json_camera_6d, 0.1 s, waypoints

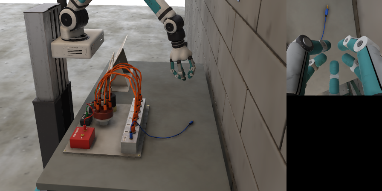R 199 -96 1501, 25 87 42, 26 36 -90, 30, tips 0 -23 146, 22 -7 147, 13 18 146, -13 19 147, -21 -7 146. Base. Camera 832, 0 -91 -42
{"arm": {"position": [0.199, -0.096, 1.501], "rotation": [0.932, -0.337, 0.132, 0.258, 0.363, -0.896], "gripper": 0.030, "thumb": [0.000, -0.023, 0.146], "index": [0.022, -0.007, 0.147], "middle": [0.013, 0.018, 0.146], "ring": [-0.013, 0.019, 0.147], "little": [-0.021, -0.007, 0.146]}, "base": [0.000, 0.000, 0.000]}

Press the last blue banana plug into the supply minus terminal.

{"arm": {"position": [0.229, -0.050, 1.545], "rotation": [0.983, -0.148, -0.108, -0.032, 0.444, -0.895], "gripper": 0.029, "thumb": [0.000, -0.022, 0.146], "index": [0.022, -0.007, 0.147], "middle": [0.013, 0.018, 0.145], "ring": [-0.014, 0.019, 0.146], "little": [-0.022, -0.007, 0.146]}, "base": [0.000, 0.000, 0.000]}
